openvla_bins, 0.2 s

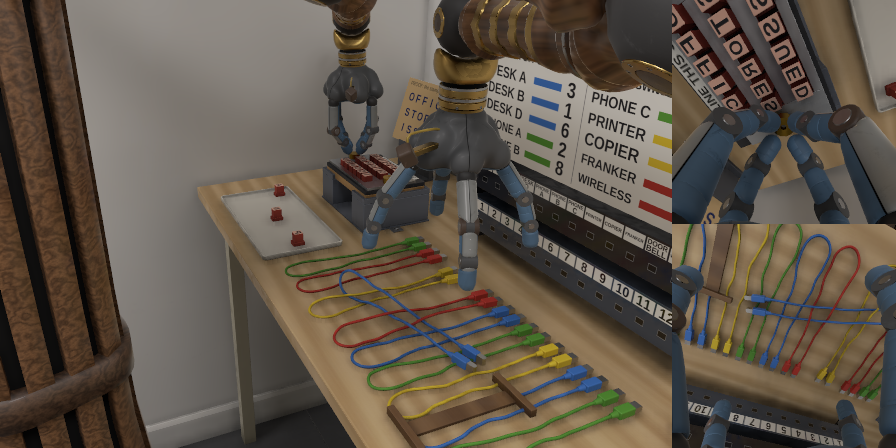R 157 18 849, 0 91 42, -2 -42 91, 195, tips 0 -110 179, 110 0 179, 0 110 179, -110 0 179. L 41 -180 1401, 4 90 44, -74 32 -59, 18, tips 0 19 178, 19 0 179, 0 -18 179, -19 0 179. Camera 550, 0 -91 -42

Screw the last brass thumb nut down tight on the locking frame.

128 128 128 128 128 128 255 128 128 128 128 128 128 128 128 128 128 128 128 128 128 128 128 64 98 23 128 128 128 128 128 128 128 128 128 128 128 128
